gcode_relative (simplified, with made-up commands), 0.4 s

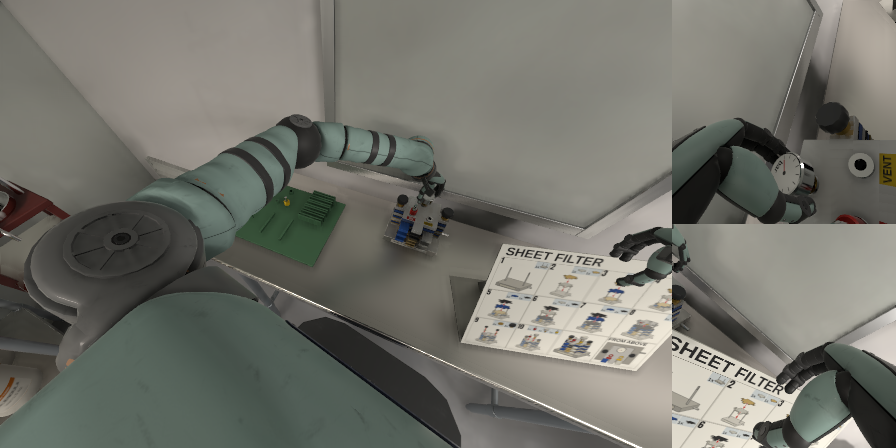R 443 -269 336, 0 -1 -100, 100 1 0, 43, tips 12 12 104, 18 67 105, 3 67 106. L 608 59 164, 0 1 -100, -85 52 0, 43, tips 13 -12 105, 18 -68 105, 4 -68 106. Base. Head 33 54. Camera 57 39 673, 50 32 -81, 54 -84 0

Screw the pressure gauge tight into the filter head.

T1 G91 G1 X0.1 Y-0.4 Z-0.1 A0.0 B0.0 C0.0 S42.7
T2 G91 G1 X1.9 Y-1.5 Z-0.2 A-0.2 B-0.1 C48.1 S51.1
T2 M100 (index) 0.0 1.0 0.1
